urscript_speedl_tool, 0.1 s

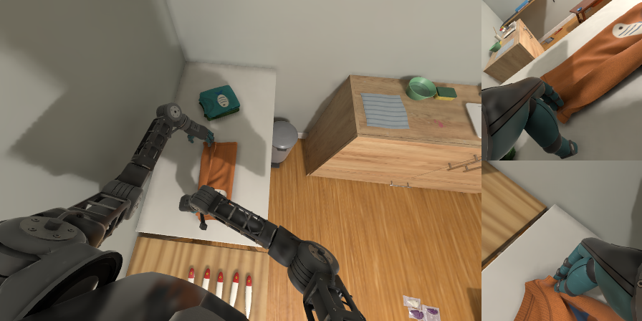R -191 802 86, 15 99 -2, -98 15 11, 0, tips 14 39 125, 22 51 126, 4 51 125, -13 47 121. L -196 801 401, -10 100 0, -99 -10 11, 69, tips 15 -5 124, 21 -89 125, 4 -89 126, -12 -89 122. Base. Camera 834, 0 93 36, 100 0 0

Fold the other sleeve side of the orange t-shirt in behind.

speedl(in_tool([0.000, 0.000, 0.000, 0.00, 0.00, 0.00]), a=5) # right
rq_move(255) # right
set_thumb([0.000, 0.000, 0.000]) # right
set_index([0.000, 0.000, 0.000]) # right
set_middle([0.000, 0.000, 0.000]) # right
set_ring([0.000, 0.000, 0.000]) # right
speedl(in_tool([-0.001, -0.009, -0.009, 0.15, -0.02, 0.00]), a=5) # left
rq_move(73) # left
set_thumb([0.000, 0.000, 0.000]) # left
set_index([0.000, 0.000, 0.000]) # left
set_middle([0.000, 0.000, 0.000]) # left
set_ring([0.000, 0.000, 0.000]) # left
set_base([0.000, 0.000, 0.00])
